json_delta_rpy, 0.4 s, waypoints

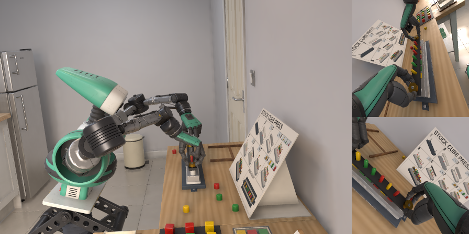R 482 -108 97, 0 -1 -100, 98 18 0, 18, tips 16 30 124, 25 62 125, 3 62 125, -10 41 57, -22 41 51. L 483 149 98, 0 0 -100, -47 88 0, 20, tips 15 -30 124, 23 -65 125, 7 -64 125, -10 -42 56, -22 -42 51. Base. Camera 468 -1352 544, -3 98 -21, 100 1 -7

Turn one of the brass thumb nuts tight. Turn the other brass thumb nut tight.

{"right": {"position": {"x": 1.6, "y": -1.2, "z": 0.7}, "rotation": {"roll": 0.2, "pitch": 0.0, "yaw": -51.7}, "grip": 0.03, "thumb": {"thumb_x": 2.7, "thumb_y": 37.2, "thumb_z": -17.4}, "index": {"index_x": -4.7, "index_y": -20.3, "index_z": -8.2}, "middle": {"middle_x": 1.8, "middle_y": -19.4, "middle_z": -9.7}, "ring": {"ring_x": 0.0, "ring_y": 1.5, "ring_z": -1.0}, "little": {"little_x": 0.8, "little_y": -1.3, "little_z": 1.2}}, "left": {"position": {"x": -0.6, "y": -2.0, "z": 0.2}, "rotation": {"roll": -0.2, "pitch": 0.2, "yaw": -50.0}, "grip": 0.05, "thumb": {"thumb_x": 5.1, "thumb_y": -38.6, "thumb_z": -19.6}, "index": {"index_x": -2.7, "index_y": 21.0, "index_z": -8.1}, "middle": {"middle_x": -1.7, "middle_y": 17.5, "middle_z": -9.2}, "ring": {"ring_x": -0.1, "ring_y": -0.2, "ring_z": -0.2}, "little": {"little_x": 0.7, "little_y": 0.7, "little_z": 0.6}}, "base": {"forward": -0.1, "left": 0.0, "turn_left": 0.0}}
